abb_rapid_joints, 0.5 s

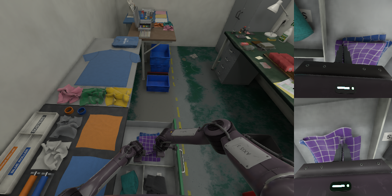R joints 54 9 -125 54 -32 -13 54, 422 -79 691, 11 5 -99, -99 5 -11, 3. L joints 6 5 -38 60 -11 -54 -44, 391 49 690, 10 -6 -99, 99 -3 11, 2. Torso joints 882. Base. Head 0 49. Camera 134 0 1590, 66 0 -75, 0 -100 0
T_ROB_R: MoveAbsJ [53.9,8.6,-124.7,54.0,-32.2,-12.7,53.9], vmax, fine, tool0;
T_ROB_R: g_MoveTo 2.9;
T_ROB_L: MoveAbsJ [5.9,5.2,-37.9,60.4,-11.2,-54.4,-44.4], vmax, fine, tool0;
T_ROB_L: g_MoveTo 1.7;
Set_torso [881.8];
Set_base [0.0,0.0,0.0];
Set_head [0.1,48.6];

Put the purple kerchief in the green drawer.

T_ROB_R: MoveAbsJ [53.8,8.5,-124.6,54.0,-32.2,-12.5,53.9], vmax, fine, tool0;
T_ROB_R: g_MoveTo 42.9;
T_ROB_L: MoveAbsJ [5.9,5.2,-38.0,60.1,-11.2,-54.1,-44.5], vmax, fine, tool0;
T_ROB_L: g_MoveTo 25.7;
Set_base [0.1,-0.1,0.0];
